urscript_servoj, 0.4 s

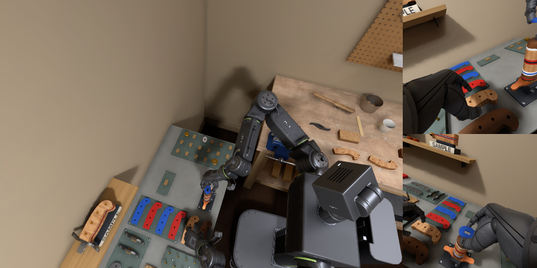R joints 111 43 -105 132 57 -63 114, 460 -38 185, 5 42 -91, 100 -10 1, 14, tips 12 20 104, 13 56 105, 5 38 53, -8 35 47, -18 35 43. L joints 107 58 -124 128 42 -37 96, 474 123 83, 0 -40 -92, -99 12 -5, 24, tips 13 -14 104, 13 -64 106, 6 -36 62, -8 -34 55, -18 -33 50. Torso joints 741. Base. Camera 409 237 1122, 14 -50 -86, -97 -25 -1
servoj([1.9364, 0.7507, -1.8378, 2.2981, 1.0014, -1.1013, 1.9954]) # right
rq_move(211) # right
set_thumb([0.012, 0.020, 0.104]) # right
set_index([0.013, 0.056, 0.105]) # right
set_middle([0.005, 0.038, 0.053]) # right
set_ring([-0.008, 0.035, 0.047]) # right
set_little([-0.018, 0.035, 0.043]) # right
servoj([1.8597, 1.0084, -2.1679, 2.2310, 0.7258, -0.6458, 1.6834]) # left
rq_move(180) # left
set_thumb([0.013, -0.014, 0.104]) # left
set_index([0.013, -0.064, 0.106]) # left
set_middle([0.006, -0.036, 0.062]) # left
set_ring([-0.008, -0.034, 0.055]) # left
set_little([-0.018, -0.033, 0.050]) # left
set_torso([0.741])
set_base([0.000, 0.000, 0.0000])

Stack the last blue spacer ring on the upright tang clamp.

servoj([1.9017, 0.7531, -1.8555, 2.2993, 0.9588, -1.0918, 2.0076]) # right
rq_move(254) # right
set_thumb([0.014, 0.035, 0.100]) # right
set_index([0.014, 0.043, 0.101]) # right
set_ring([-0.008, 0.035, 0.048]) # right
set_index([0.013, -0.065, 0.106]) # left
set_base([0.000, 0.000, -0.0004])
